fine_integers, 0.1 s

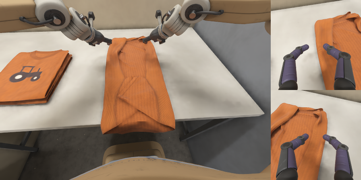R 646 -147 884, 72 15 -68, 21 -98 0, 40, tips 0 -29 146, 0 28 146. L 649 114 887, 72 -16 -67, -20 -98 1, 40, tips 0 29 146, 0 -28 147. Base. Head -6 55. Camera 113 -6 1185, 58 -6 -81, -10 -99 0
64630,-14731,88423,-27877,-2987,-12209,3972,0,-2870,14602,0,2761,14648,64860,11368,88690,27782,-2828,12291,3972,0,2867,14641,0,-2766,14651,0,0,0,-1011,9512

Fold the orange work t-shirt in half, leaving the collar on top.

64940,-14786,88096,-27885,-2983,-12158,4009,0,-2835,14648,0,2797,14656,65177,11309,88391,27811,-2834,12246,3995,0,2891,14646,0,-2801,14659,2425,-872,-5,-1005,9482
